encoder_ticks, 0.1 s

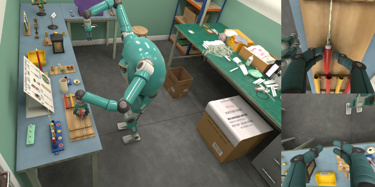R joints 20 131 -3 113 -58 81 116, 359 -429 285, -8 -12 -99, 6 99 -12, 26, tips 0 -22 145, 12 21 146, -12 21 146. L joints 59 53 -35 87 68 -92 -143, 531 271 28, 1 -10 -99, 100 3 0, 27, tips 0 23 145, 12 -21 146, -12 -22 147. Torso joints 436. Base. Camera 605 1335 1260, -33 -66 -67, -94 32 14
2279,3535,2013,3330,1392,2968,3373,26,0,-22,145,12,21,146,-12,21,146,2722,2653,1649,3041,2826,1001,422,27,0,23,145,12,-21,146,-12,-22,147,436,0,0,2048

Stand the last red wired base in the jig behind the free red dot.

2279,3535,2012,3330,1392,2968,3373,26,0,-22,145,12,21,146,-12,21,146,2720,2652,1648,3039,2823,1005,420,27,0,22,145,12,-21,146,-12,-21,147,436,0,0,2048
